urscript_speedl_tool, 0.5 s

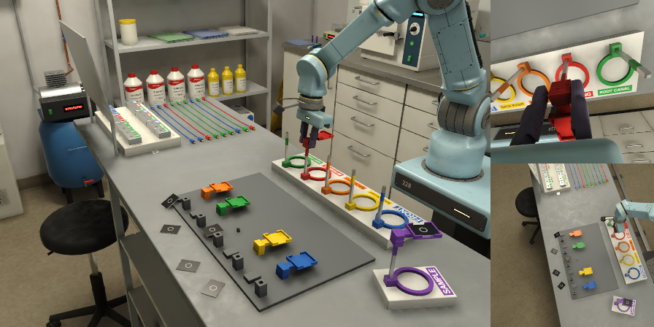R 157 462 1095, -11 99 -7, -51 0 86, 30. Base. Camera 612, 0 44 90, 100 1 0

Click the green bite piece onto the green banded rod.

speedl(in_tool([0.002, 0.004, -0.016, 0.00, 0.00, 0.00]), a=5)
rq_move(145)
set_base([0.000, 0.000, 0.000])
